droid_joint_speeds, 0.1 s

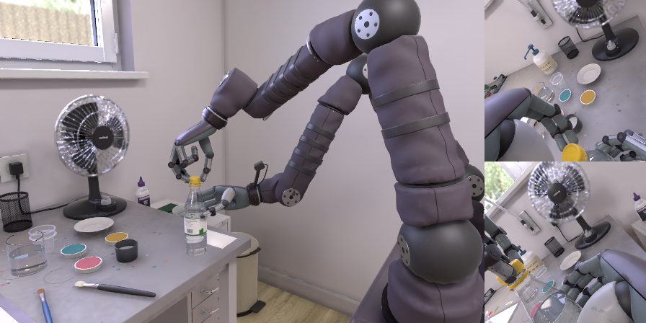R joints -39 45 -13 121 -10 -52 77, 615 148 116, 21 94 -26, 98 -22 0, 49, tips 15 10 139, 21 73 140, 4 75 140, -12 73 136, -27 72 121. L joints -55 23 -39 108 -48 46 81, 616 153 209, -1 0 -100, -84 -54 1, 22, tips 17 -22 139, 24 -59 141, 6 -59 140, -9 -37 58, -23 -35 52. Torso joints 378. Camera 27 782 452, 56 -80 -23, -82 -57 1

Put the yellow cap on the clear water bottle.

[0.00, 0.00, 0.00, 0.00, 0.00, 0.00, 0.00, 0.70, 0.000, 0.000, 0.000, 0.000, 0.000, 0.000, 0.000, 0.000, 0.000, 0.000, 0.000, 0.000, 0.000, 0.000, 0.000, 0.64, -0.37, 0.55, 0.12, 0.46, -0.73, -1.90, 0.94, -0.006, 0.037, 0.009, 0.000, 0.000, 0.000, 0.000, 0.000, 0.000, 0.000, 0.000, 0.000, 0.000, 0.000, 0.000, 0.000]
